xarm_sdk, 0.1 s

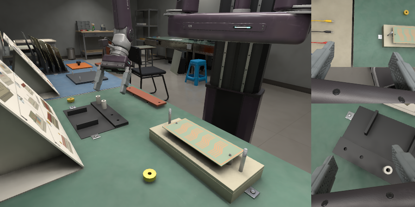R 343 -292 105, 57 22 -79, 35 -94 -1, 94. L 301 377 352, 53 -23 -82, -40 -92 0, 94. Base. Camera 749 232 324, -73 -56 -39, -62 79 2
right.set_servo_cartesian([343.2, -292.4, 104.9, -179.5, -37.7, 20.4])
right.set_gripper_position(850)
left.set_servo_cartesian([300.7, 377.5, 352.2, -179.7, -35.4, -23.9])
left.set_gripper_position(850)
base.move(0.0, 0.0, 0.0)

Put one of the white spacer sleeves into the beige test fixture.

right.set_servo_cartesian([340.3, -330.2, 93.2, -180.1, -37.9, 16.3])
left.set_servo_cartesian([300.7, 377.3, 352.2, -179.6, -35.4, -23.9])
base.move(-0.1, 0.0, 0.0)
